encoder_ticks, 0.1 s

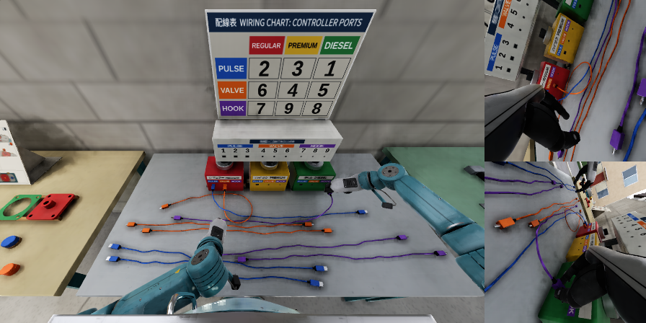R joints 33 48 -32 65 99 -61 -110, 507 -374 80, 41 -1 -91, 4 100 1, 1, tips 13 36 124, 16 59 125, 7 45 62. L joints 8 20 -62 123 -32 -93 36, 320 104 87, 17 38 -91, -96 27 -6, 16, tips 16 -25 124, 15 -69 125, 7 -44 74. Torso joints 404. Base. Head 0 46. Camera 119 0 661, 69 0 -72, 0 -100 0
2420,2600,1679,2791,3169,1356,791,1,13,36,124,16,59,125,7,45,62,2136,2280,1342,3445,1687,990,2457,16,16,-25,124,15,-69,125,7,-44,74,404,0,0,2048,2048,2571

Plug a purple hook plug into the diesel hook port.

2454,2556,1672,2705,3164,1339,724,0,18,60,113,21,34,114,7,44,63,2109,2219,1347,3397,1629,925,2505,15,16,-26,124,15,-69,125,7,-43,74,404,0,0,2048,2048,2571
